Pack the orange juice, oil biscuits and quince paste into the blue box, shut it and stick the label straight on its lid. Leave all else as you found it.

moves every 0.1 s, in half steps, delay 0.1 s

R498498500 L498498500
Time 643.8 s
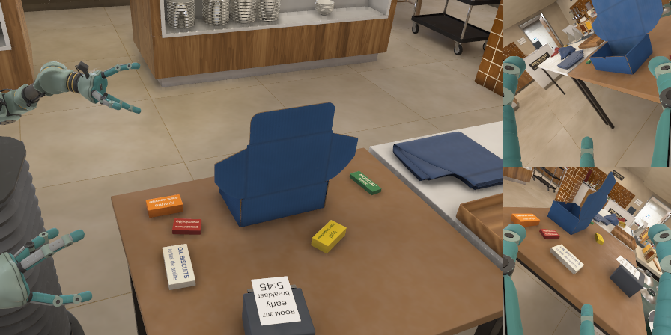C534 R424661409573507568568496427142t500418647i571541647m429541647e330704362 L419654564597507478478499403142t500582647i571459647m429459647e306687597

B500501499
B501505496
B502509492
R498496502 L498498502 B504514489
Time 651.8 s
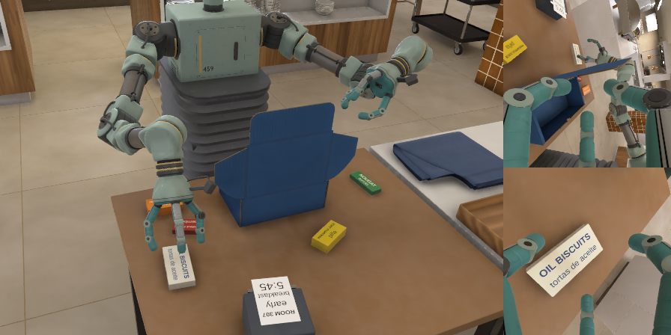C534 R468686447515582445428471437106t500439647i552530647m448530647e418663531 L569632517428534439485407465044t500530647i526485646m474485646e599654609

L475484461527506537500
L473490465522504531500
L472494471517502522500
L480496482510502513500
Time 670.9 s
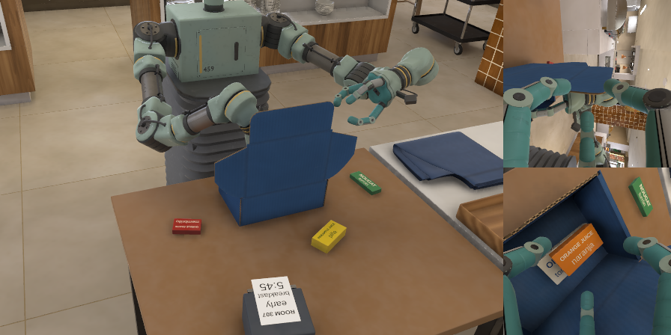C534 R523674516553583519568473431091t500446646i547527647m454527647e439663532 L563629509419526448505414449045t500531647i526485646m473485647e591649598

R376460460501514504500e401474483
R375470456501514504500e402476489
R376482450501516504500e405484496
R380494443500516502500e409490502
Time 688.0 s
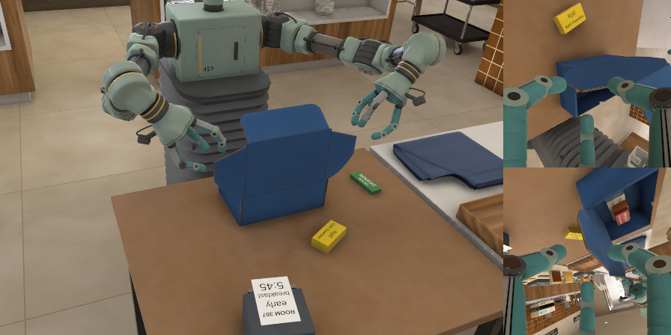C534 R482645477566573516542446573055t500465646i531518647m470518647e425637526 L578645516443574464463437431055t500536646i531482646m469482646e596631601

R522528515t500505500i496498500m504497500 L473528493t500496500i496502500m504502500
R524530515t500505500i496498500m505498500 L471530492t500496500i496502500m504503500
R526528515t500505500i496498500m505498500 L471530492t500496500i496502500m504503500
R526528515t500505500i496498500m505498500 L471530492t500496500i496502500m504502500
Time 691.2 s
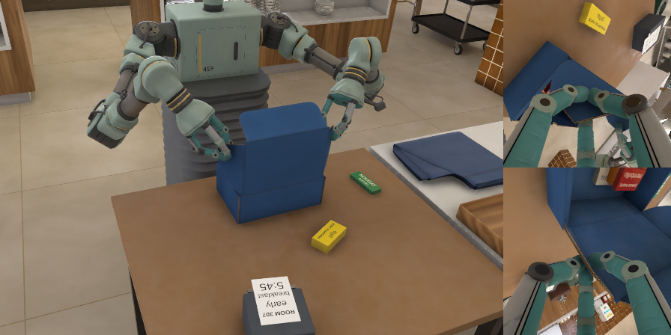C534 R492656494566573484575433503001t500492646i511504646m494501646e411662531 L558656522466573442540455420001t500508645i508499646m493494647e597657608

R521500519530534496500 L469502498519466524500i488503494m511511492
R522500517530534496500 L471502498519464522500
R522500517529536494500 L471502496517464522500e483500478
R520502518528536494500 L471504496515464524500e488500485
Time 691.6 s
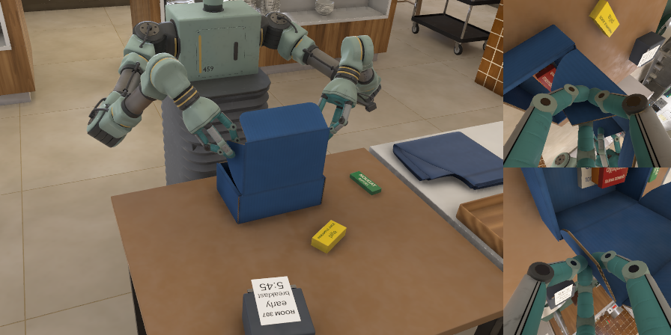C534 R495656497564575482570434473003t500492646i512505647m493501646e411660531 L554656522469575442564471428002t500508645i508500646m492493647e594658604

R519504522525536491500 L470506500512464527500e496504497
R517508526522536485500t500508496 L466512504506464528500e497518504
R511520537511528478500 L466524519493472523500e497550523
R500532544499516474500i487493492 L468534530482484516500e495578539
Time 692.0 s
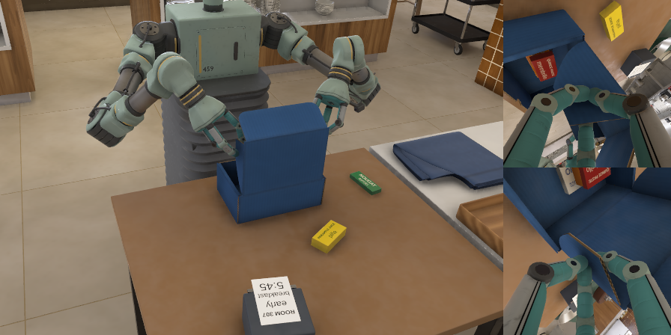C534 R497657501565573478557434451004t500492646i512507648m492500646e410662531 L550657523471572437580483443003t500509645i507501645m491493648e594660605

R490542548483504474500 L471546540471498506500m514510491e493598557
R486550544473496475500 L477552541465506496500
R483554541463490481500 L481558539462510487500
R484556534459488483500 L487558536461512483500
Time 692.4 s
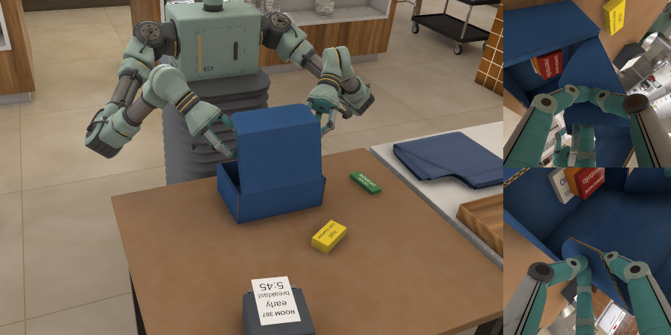C534 R496663507573561469547423458004t500492646i513508648m492500646e406674538 L546663528471561426581475447003t500509645i507500645m489493649e594672612

R486558528458488487500 L488560530463510479500
R487554522460492489500e494608594 L489558526465508478500
R492538515471494494500 L492542517476506485500
hold
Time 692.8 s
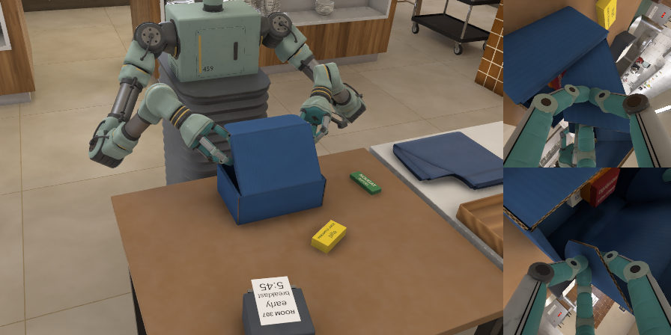C534 R493672512579547461542412479004t500492646i513507648m492500646e402692551 L545672533474547416575455452003t500509645i507500645m490492649e592686626

R500506502494498499500
hold
hold
hold
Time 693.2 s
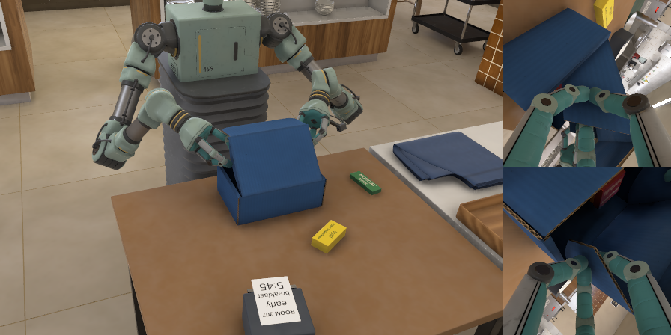C534 R493673512579545459542411483004t500492646i513507648m492500646e402698556 L545673534474544414574452453003t500509645i507500645m490493649e591690630

R500498502500500500500 L498498502500500500500
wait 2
R500498502
hold
R500500500 L498500500
R502504498498496500500 L496504497500504498500
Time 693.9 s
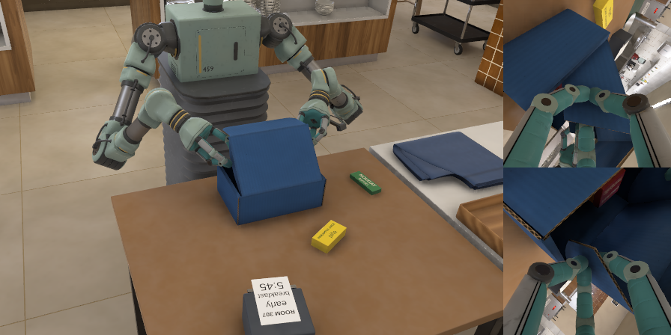C534 R492673512579545458541411483004t500492646i513507648m492500646e402698556 L545673534475544414574452453003t500509646i507501645m490493648e590690630

R503506496 L495508495
R503506496
R503504496500496502500 L496506497502504500500
hold
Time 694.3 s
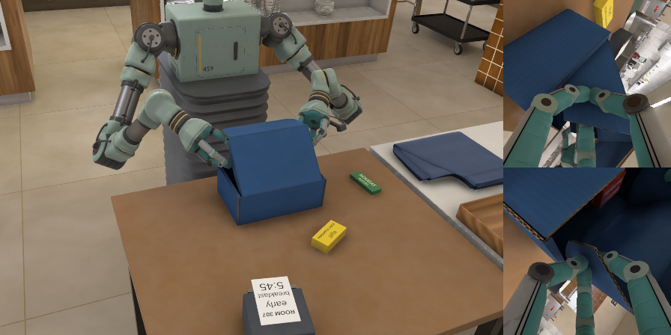C534 R493674512580544459541410484004t500492646i513507648m492500646e402698557 L545673533474544414573451453003t500509645i507500645m490493649e590690630

hold
R502502500500498500500
hold
hold
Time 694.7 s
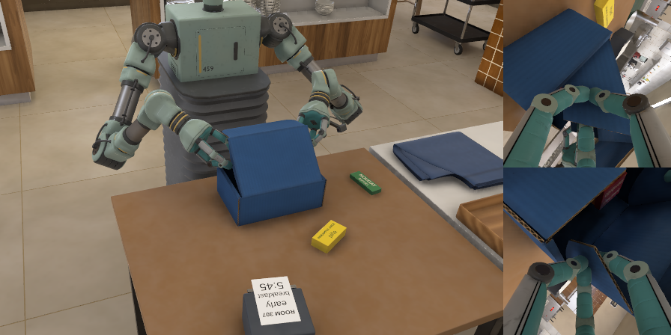C534 R493674511580544459542411484004t500492646i513507648m492500646e402698557 L545674533474545414573451452003t500509645i507500645m490492649e590690630

hold
R500498502500500500500 L498498502500500500500
hold
Rm513498494
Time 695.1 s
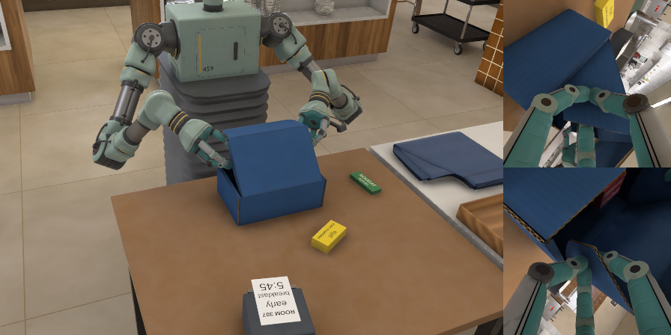C534 R493674511580544459541410484004t500492646i513507648m492500646e402698557 L545674533474544414573451453003t500509645i507500645m490493649e590690630

Rt500507496m512498494 L498498500
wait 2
L498502500
R502502500500496502500 L496504499500504500500
Rt500508496m513497493
hold
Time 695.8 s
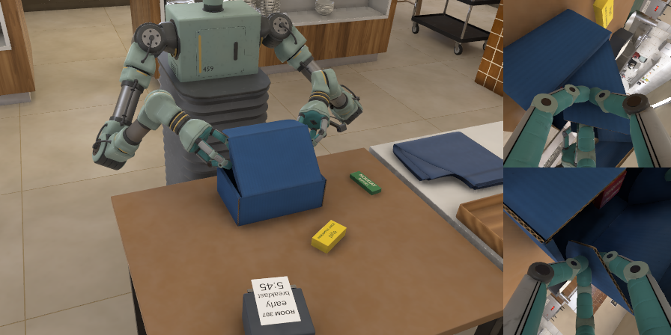C534 R493674511580544459542410484004t500493646i512507648m492500646e402698557 L545674533474544414573451453003t500509645i507500645m490493649e590690630

Rm513497494 L496502499502502502500
hold
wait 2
L498498502500500500500
hold
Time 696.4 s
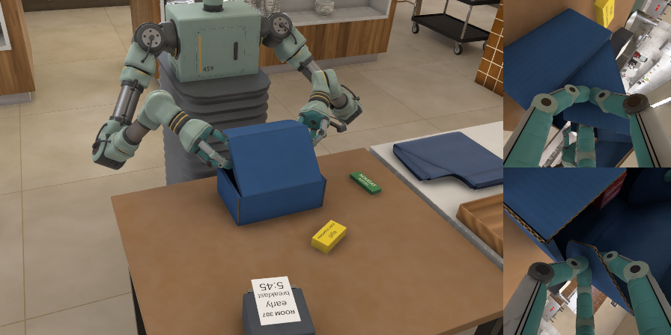C534 R493674511580545459542411484004t500493646i512507648m492500646e402698557 L545674533474544414573452452003t500509645i507500645m490493649e590690630

hold
L498498500
L498498502500500500500
hold
hold
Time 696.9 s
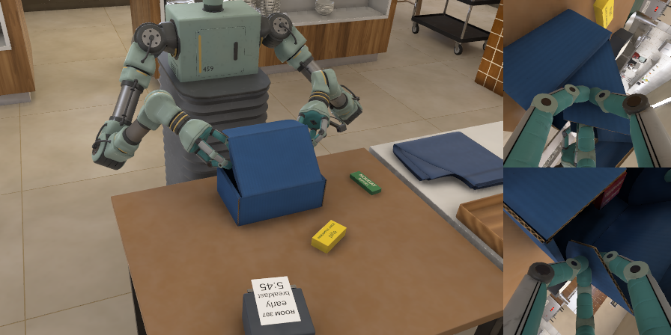C534 R493674511580545459542411484004t500493646i512508648m492500646e402698557 L545674533474544414574451453003t500509646i507501645m490493649e590690630

Rt500507496 Li489501495
Lt500494497i490501495
R500500500499496504500 Lt500500498i497498497m508506493
R498500498497492506500 Lt500510500i508491500m497499497
R498500498497490508500 L501496504500502500500t500517501i516486502m488495498
R496500499497490508500 L501496510500504500500t500517502i517486503m487494499
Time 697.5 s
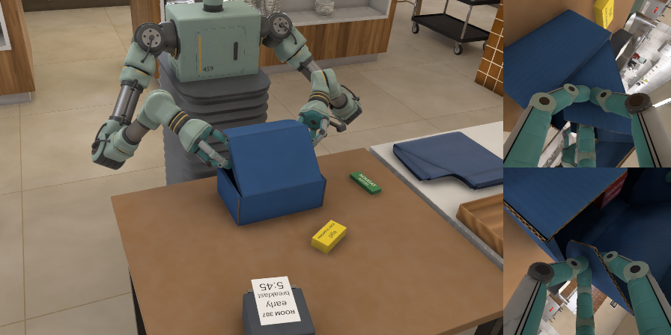C534 R492674511580545460543411485004t500493646i512508648m492501646e401697556 L545674533475544414574451453006t500511645i509500644m490493647e590690631

R498498498497492506500 L496496529t500510501i514486502m488494500
L488496550t500503500i508490501m495497500
L495492567i502497500
L508490576t500499500i500499501
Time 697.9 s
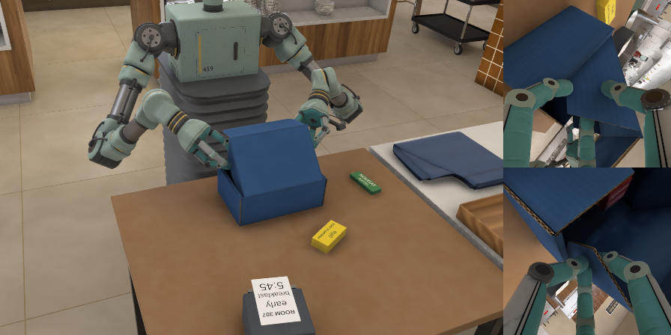C534 R492674511579548462547413489004t500493646i512508648m492501646e400695554 L544673537473544414573451452039t500527646i524485646m477487646e591690633

L538484572i498502500
L564474556504502501500i497503500
L574454511513508504500
L565434459521516509500
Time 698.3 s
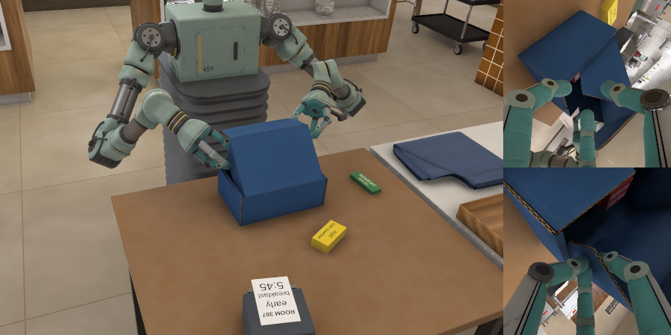C534 R492674511579548463548413489004t500493645i512508648m492501646e400695554 L550671549473545415573452451037t500526646i523486647m477487646e598685646

R500500502 L543420416530520514500
L519418395534522516500
L490420390538522515500
L464422392540520513500
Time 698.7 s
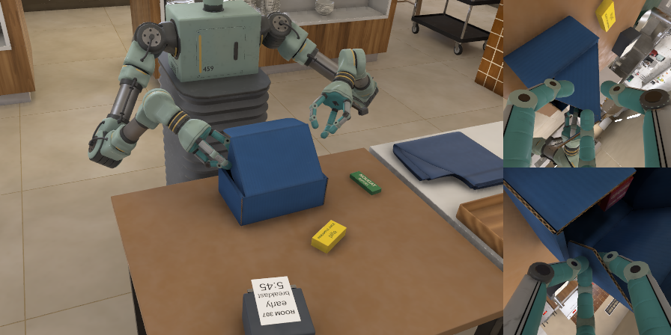C534 R492674511579548463548413489004t500493645i512508648m492501646e400695554 L557661539462555425570465438037t500526646i523487646m477487646e602673632

L438430399542518511500
L417440406541514509500
L400456416541514509500
L391472421542514511500
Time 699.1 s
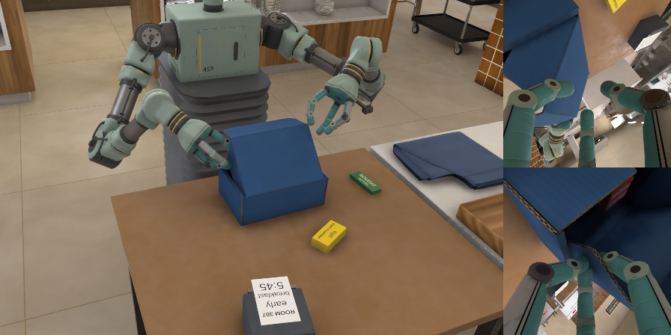C534 R492674511579548463548413489004t500493645i512508648m492502646e400695554 L547649520449568448564489424037t500526646i523487646m477487646e593650600

L388492428540516511500
L389510436538518513500
L406532456532516512500
L426548477523512509500
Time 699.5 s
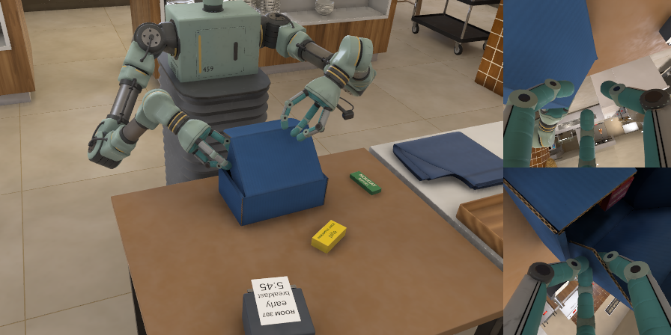C534 R492674511579548463548413489003t500493645i512508648m492502646e400695554 L531648509441574468557510418037t500526646i522487646m477487646e581641586

L454550502e463528477
L474540517
L490524519
hold
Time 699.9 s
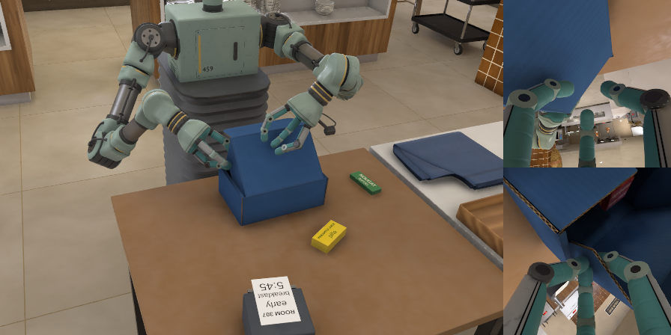C534 R492674511579548463548413489003t500493645i513508648m492502646e400695554 L520656508436574479552520417037t500526646i522487646m477487646e573645581

Rt500506497i488493493m511497494 L501502506500500500500
Rt500505498i490494494m509498496
Li503498501
hold
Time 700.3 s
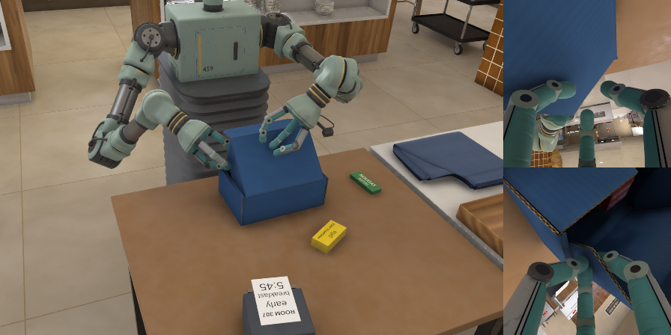C534 R492675511579548463548413489004t500493646i513507648m493501646e400695555 L520657508436574479552521417035t500526646i520488646m477487646e573645582

Li504498501
hold
R502494500
Li505498501
R504496499
R502496502
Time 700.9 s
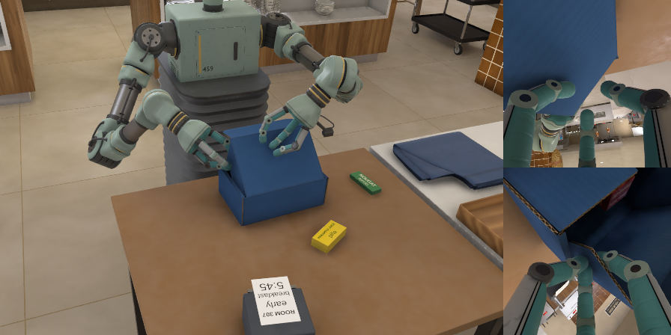C534 R492674510579548463548413489004t500493646i513507648m493502646e400695554 L520657508436574479551521417036t500526646i521488646m477487646e573645581

hold
Li505498501
hold
Rt500503498i491495495m507499496
Rt500494500i498500497m498504499 Li505498502
Rt500485500i506504498m488509500
Rt500482501i509506499m485511501 L501500504
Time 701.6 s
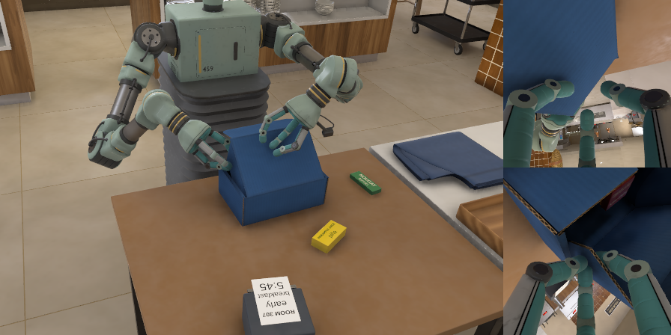C534 R492674510579548463548413489010t500487646i514507646m490503645e400695554 L520657508436574479551521417037t500526646i523486647m477487646e573645581

Rt500484501i510507500m485511501
Rt500489501i506504501m492506501
Rt500496500m497502500
Li503500500
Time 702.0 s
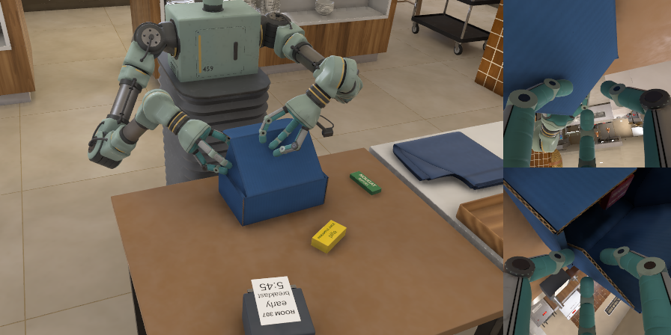C534 R492674510580548463547413489037t500474646i523513647m477513646e400695554 L520657508436574479552521417038t500526646i524486648m477487646e573645582

R497498506t500497501m501500500 Li502500500
R492494517t500500501i497498499m503498499
R484492532t500504499i492495497m507496497
R476490548t500507498i490494496m509495496
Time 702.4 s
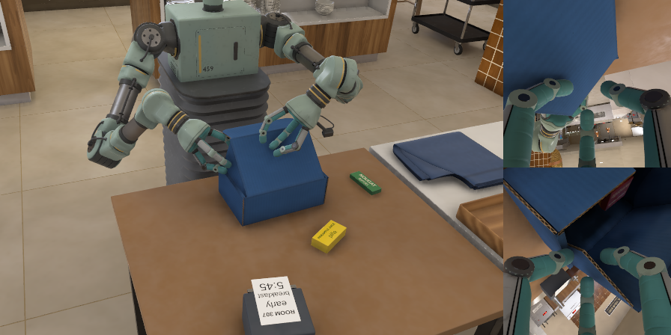C534 R491674512580548463547413489035t500474646i522512646m478512646e399694554 L520657508436574479552521417038t500526646i524487647m477487646e573645582

R460490550t500499500i502501501m498501501 Li501500499
R441488540e438492522
R426482522e428480521
R418470503502498502500t500498501e421464512
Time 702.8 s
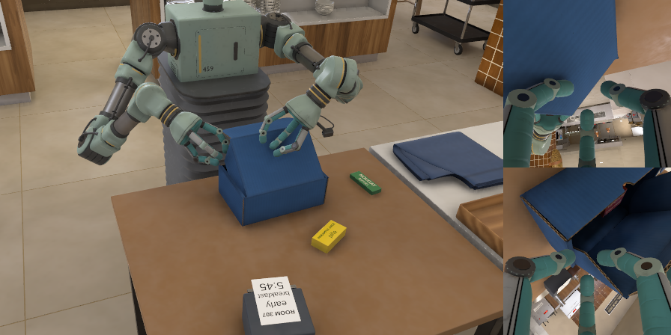C534 R484673519580548463547413489032t500475646i520512646m479512646e392693557 L520657508436574479552521417037t500526646i523487646m477487646e573646582

R434450503505492507500
R466426521510482515500 Li501499501
R504416546515476520500 Li500499501
R529422569517472526500
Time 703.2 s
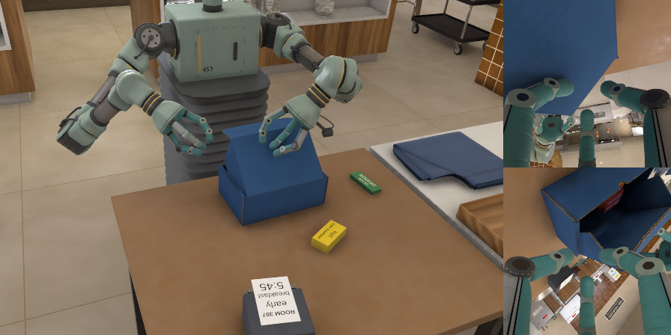C534 R475663521579554471554416489035t500474647i522512647m478513646e379678551 L520657508437574479552520417037t500526646i524487647m477487646e573646582

R549440580520472530500e549384409
R568458586520476532500e583394411
R587468581519480536500e617396410
R604472571515484538500 Li499500500
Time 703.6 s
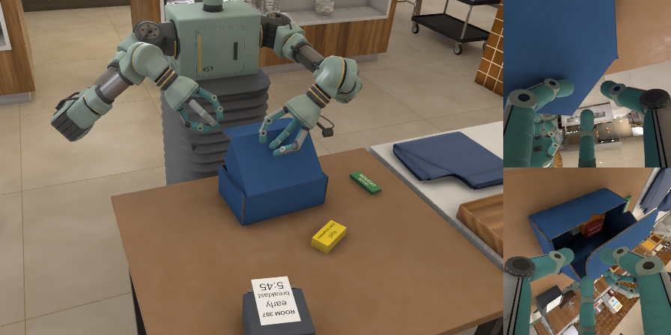C534 R483656533572568488567427489035t500474647i522512647m478513646e385663540 L520657508436574479552520417037t500526646i523487647m477487646e573646582

R613474560513488541500
R617478549511492541500
R608490536511494537500e649408468
R587506521508496529500e619452484
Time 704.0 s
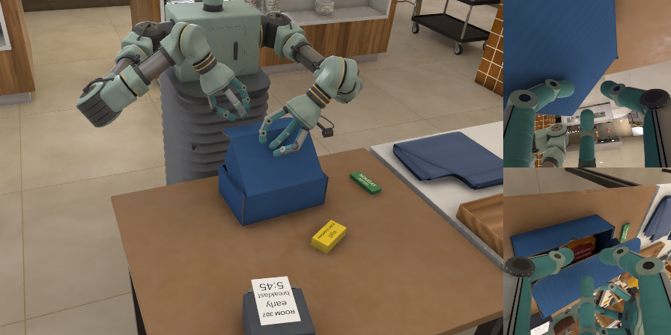C534 R503652544553585499584447488035t500474647i522512647m478513646e415639526 L520657508436574479552521417036t500526646i522487647m477487646e573645582

R559526506502500518500e580496496 L503498506500498500500
R532542498497502506500e538530501 L507500509500492500500
R515556494490506497500e513556504 L509500511498490500500
R507562491485508494500e499568506 L507500511498492500500i502499500
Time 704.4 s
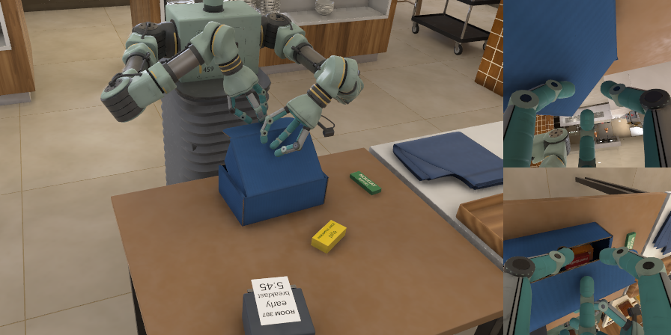C534 R511659544546589499588454488035t500474647i522512647m478513646e425640526 L521658509437574477554520419035t500526646i521488646m477487646e575647583

R509564489481510490500e499576510 L503500510500496500500
R512562482478510489500e502578514 Li503499500
R513554478478510489500e500572514
R513546478481510490500m498500501e504568516
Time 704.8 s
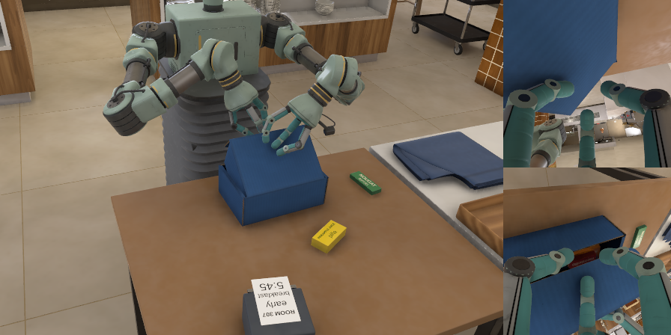C534 R512668541550585488585448488035t500474647i522512647m479513646e425648527 L522658510438574475556520419037t500526646i523487646m477487646e575648584

R512532482485508494500e504552512 L500498502i500500501
Li499500500
R503506496496502499500m497500501
Rm497501501
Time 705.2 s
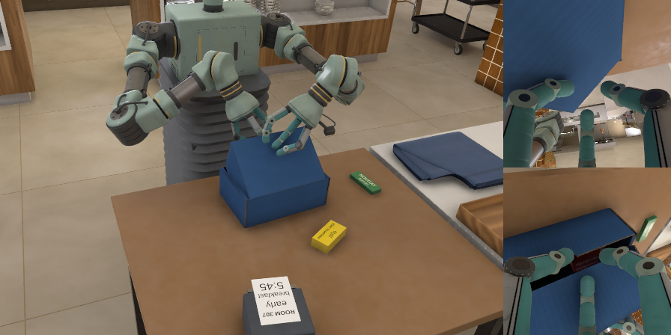C534 R514673538553582479582444489035t500474647i522512647m479513646e425657529 L522658510438574476556520420037t500526646i522487647m477487646e575648584

hold
Rm496501501
R500500500 L501500504498498500500
R501512496498500498500 L505508505498494498500
R505524491496500497500 L511518507496490499500
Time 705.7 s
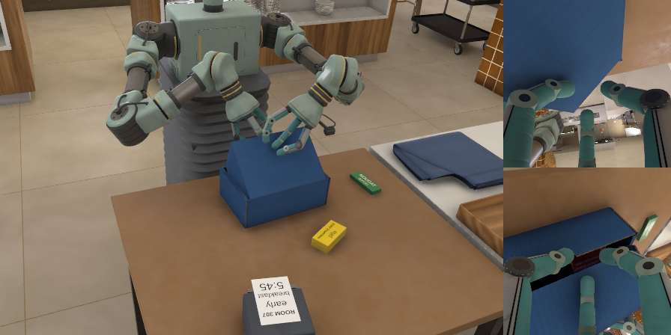C534 R514674538553582478582444490035t500474647i522512647m479513647e425658529 L522658510438574474557520420036t500526646i521487646m477487646e576649584

R505532489491500495500m496501501 L513522508496490499500i502499501
R507532489491502495500 L511522511494492499500
R505522491m495501501 Li504499501
R503510496496502499500
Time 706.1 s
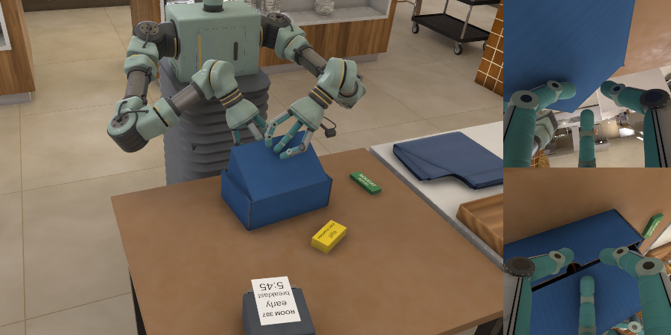C534 R515679536555579474581442492035t500474647i522512647m479512646e425664531 L524661511440574470560517422035t500526646i520488646m477487646e578652586

Li506498501
Rm495502501 Li506497502
hold
Li507497502
R498496500t500502499i498499499m501500499 L501504506498496498500i507496502
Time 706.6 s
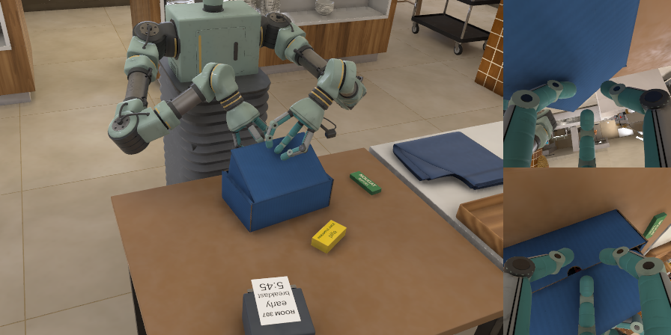C534 R515680536555579473580441492035t500474647i522512647m478512646e425666532 L524662511440574469561517422035t500526646i520488646m477487646e578653587

Rt500505498i493496497m506497498 L501514510496488497500
R489490509t500508497i489494495m510495496 L502520514494484497500i508496501
R479480523t500508498i490494496m508496497 L502522516494488497500i508497501
R465464523m507496497 L502522516492490497500
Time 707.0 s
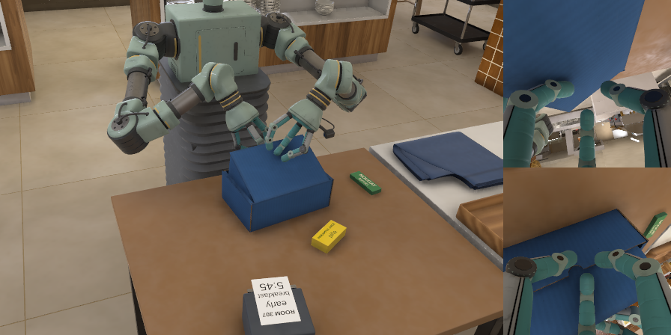C534 R514679536555579473580441492020t500480644i514508643m485508644e424665532 L524664512443574464566514426037t500526646i522486647m477487646e579656589

R456448506502502498500t500504499i496498499 L500526518491492495500
R451432478505506493500t500494503i509505504m492505504e450458490 L498532518491492495500i505499501
R450416456508510487500e443460495 L498536516491492495500
R451410434510518483500i509505504e437468498 L500536514491490495500i504500501
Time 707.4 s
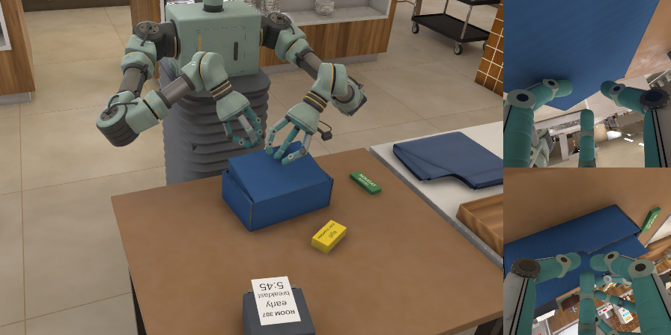C534 R507671536556578473579440490018t500481645i514508644m486508644e419658529 L525669514447574458569509428038t500526646i524486647m477487646e581661592

R459412415511524476500e442480504 L502534512491492495500i503500501
R469428399511530474500e452502506 L501530510492492497500
R481450384511532472500e469522510 L501528508
R490476374509534473500e490542513 L501520506496496499500i503500501
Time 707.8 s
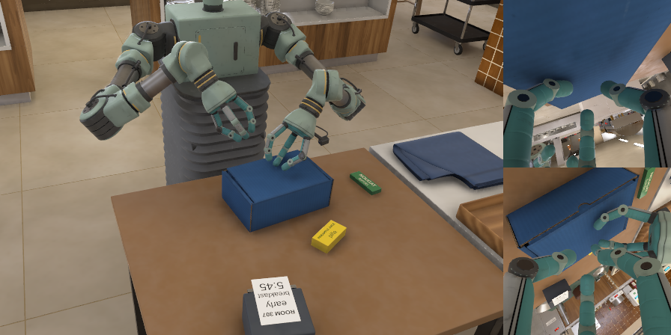C534 R501656519563571469566430473030t500477647i520511647m481511646e408655530 L525675516451573452573504432037t500526646i523486647m477487646e582669597

R495494370509536473500e504554516 L501512504
R499510369507536473500 L502490502498500498500i504500501
R501522369507534473500 L506460503498504496500
R503532370506534471500 L519444504495512493500i505501501
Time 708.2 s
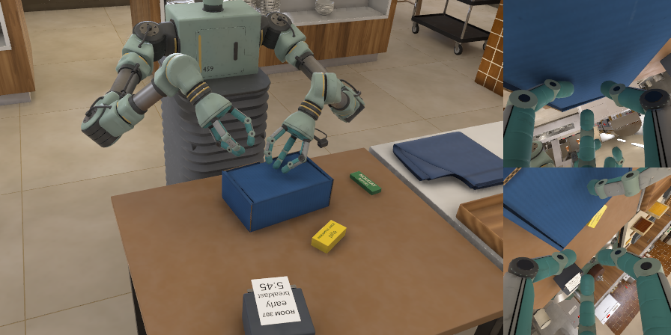C534 R501657496566563459548423458030t500477647i520511647m480511646e408663532 L525675516452573451573502432038t500526646i525486647m477487646e583669597

R502538373506532469500 L533446508490524487500i499501500
R500542377506532467500 L546464512486534484500i497500499
R500546377506530465500 L554476513483540480500
R500550379506528465500 L558482513483542480500
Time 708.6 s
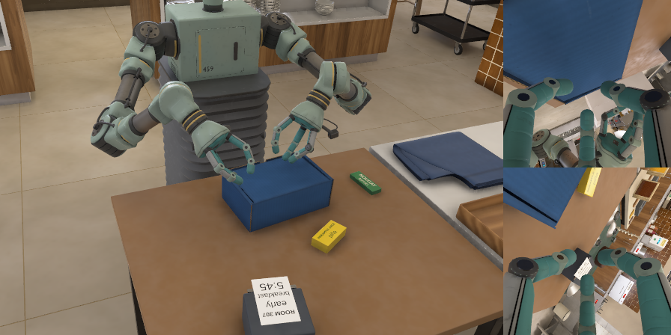C534 R501662477568554451528419448030t500477647i520511647m480511646e411670535 L531669517451573453564494423038t500526646i524487647m477487646e586663597

R499554381506526465500 L558482513483542480500i499500500
R500552393504520469500 L558484513483542480500
R501546413503514477500 L558482513483540478500
R502530439500510486500 L556484513483540478500e520468512
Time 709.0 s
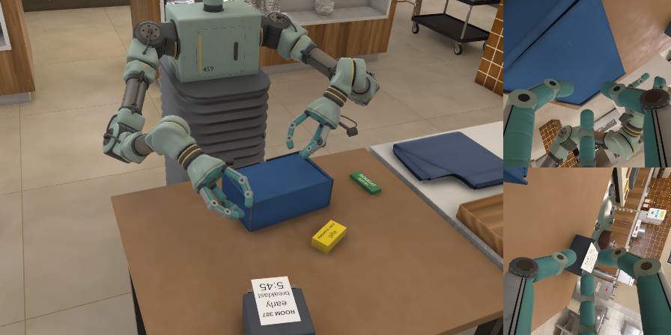C534 R501672455571543443503418443030t500477647i520511647m480511646e419678538 L542666519449575459539478411037t500526646i523487647m477487646e593655602

R504514469 L556484513483540478500
L556484513483542480500
L556484513483542480500
L550484514485538480500
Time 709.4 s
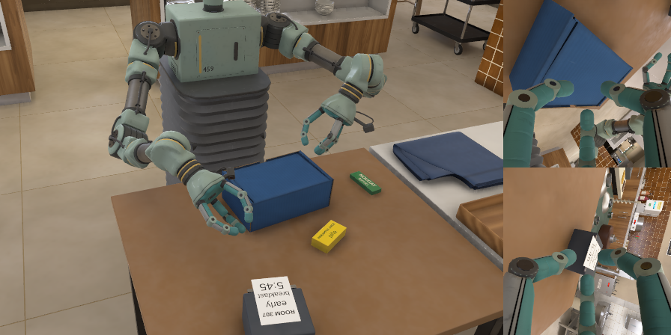C534 R501674451570540441499418443030t500477647i520511647m480511646e421678538 L550664521449578463517467407037t500526646i523487647m477487646e596651603

L542488511488532483500
R498498502 L529490508490522487500
R498498502
hold
